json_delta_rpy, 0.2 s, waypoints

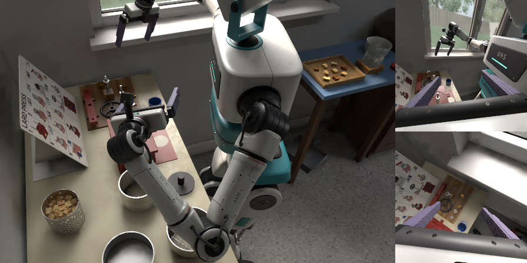R 416 -400 283, 32 -13 -94, -77 -61 -17, 128. L 327 82 391, -20 -94 -27, -95 12 29, 128. Base. Camera 284 798 997, -8 -69 -72, -100 8 4

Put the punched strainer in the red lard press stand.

{"right": {"position": {"x": 1.0, "y": 5.9, "z": -22.0}, "rotation": {"roll": -1.4, "pitch": 0.8, "yaw": 4.5}}, "left": {"position": {"x": 16.4, "y": 8.3, "z": -14.4}, "rotation": {"roll": 3.3, "pitch": 1.5, "yaw": 1.0}}, "base": {"forward": -0.1, "left": 0.0, "turn_left": 0.0}}
